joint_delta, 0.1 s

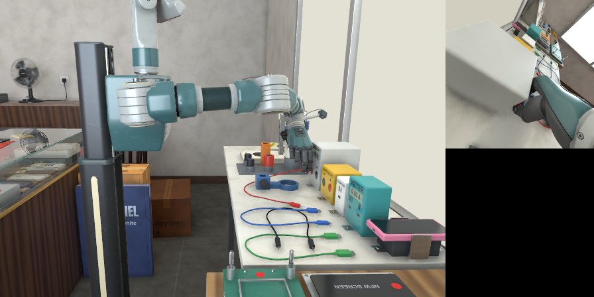R joints 94 -4 -104 65 -95 112 -21, 560 56 54, 5 0 -100, -3 -100 -1, 5, tips 15 36 124, 24 57 125, 6 57 125, -10 43 56, -22 42 51. Torso joints 588. Base. Camera 233 -970 358, 5 97 -22, 100 -5 1

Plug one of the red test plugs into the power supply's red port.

R500497502492493499495495t506535482i496481492m499483492r500500500l500500500 T499 B500500500
